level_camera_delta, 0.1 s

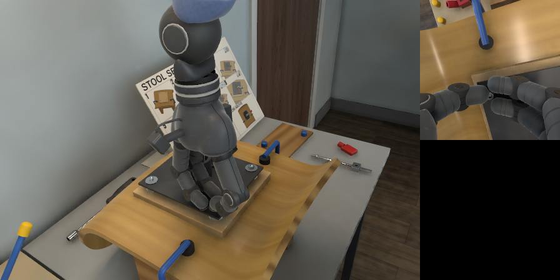R -21 389 419, 4 99 -10, -62 10 78, 0, tips 0 -13 160, 15 6 159, -15 12 161. Base. Camera 625, -4 54 84, 100 7 0

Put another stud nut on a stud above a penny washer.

R499501501502536501500t500504498i500500500m500494497 B500500500
